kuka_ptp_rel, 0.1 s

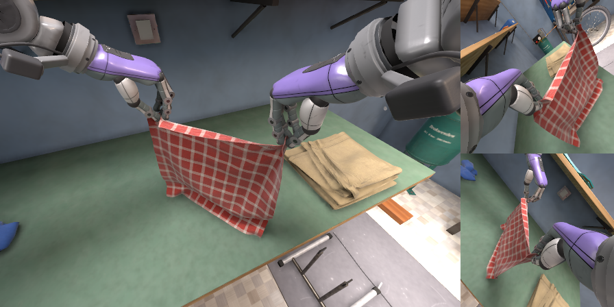R joints 108 39 -48 132 75 -94 33, 422 -48 317, 17 -4 -98, 65 75 8, 0, tips 15 42 123, 21 55 126, 4 56 125, -13 50 122. L joints 146 73 -101 118 103 -55 -5, 484 204 304, 17 -4 -98, -64 76 -14, 0, tips 16 -45 123, 21 -59 126, 4 -59 126, -13 -52 121. Torso joints 408. Base. Head 8 42. Camera 177 12 495, 74 10 -67, 14 -99 0

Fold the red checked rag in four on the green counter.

R: PTP_REL {A1 -1.15, A2 0.33, A3 -0.81, A4 -1.17, A5 -1.70, A6 1.16, A7 -1.99}
L: PTP_REL {A1 -1.42, A2 -1.36, A3 -0.32, A4 -1.59, A5 -0.68, A6 1.48, A7 -0.61}
